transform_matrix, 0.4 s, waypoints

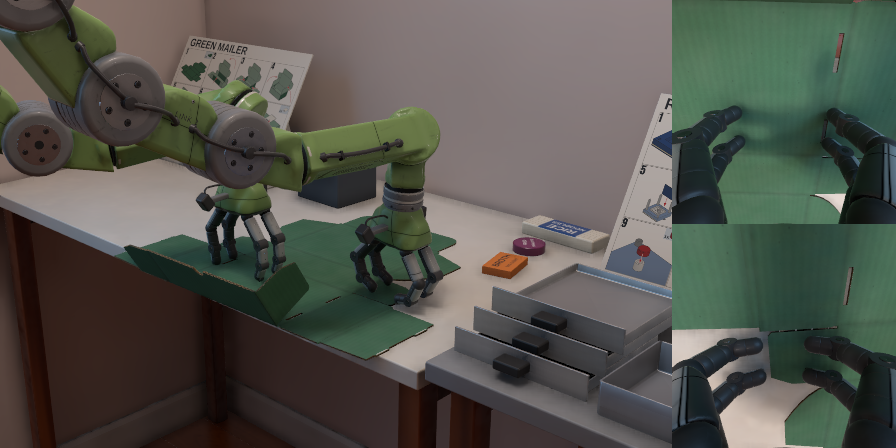R 623 -242 787, 0 10 -99, -2 99 10, 38, tips 18 -27 130, 18 27 131, -18 26 131, -18 -26 131. L 544 9 797, 0 -1 -100, -3 100 -1, 88, tips 19 52 146, 18 -52 146, -18 -52 146, -18 52 146. Base. Camera -405 -1137 1373, 67 66 -33, 70 -71 -1
right matrix: -1.000 -0.024 -0.005 0.623 -0.024 0.994 0.104 -0.242 0.002 0.104 -0.995 0.787; gripper: 0.038; thumb: 0.018 -0.027 0.130; index: 0.018 0.027 0.131; middle: -0.018 0.026 0.131; ring: -0.018 -0.026 0.131
left matrix: -1.000 -0.025 0.003 0.544 -0.025 1.000 -0.009 0.009 -0.003 -0.009 -1.000 0.797; gripper: 0.088; thumb: 0.019 0.052 0.146; index: 0.018 -0.052 0.146; middle: -0.018 -0.052 0.146; ring: -0.018 0.052 0.146
base: 0.000 0.000 0.000

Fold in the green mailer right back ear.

right matrix: -1.000 -0.024 -0.004 0.625 -0.024 0.994 0.103 -0.235 0.001 0.103 -0.995 0.778; ring: -0.018 -0.027 0.131
left matrix: -1.000 -0.027 0.002 0.541 -0.027 1.000 0.000 0.010 -0.002 0.000 -1.000 0.781; gripper: 0.094; thumb: 0.018 0.051 0.147; index: 0.018 -0.059 0.147; middle: -0.018 -0.051 0.147; ring: -0.018 0.050 0.147
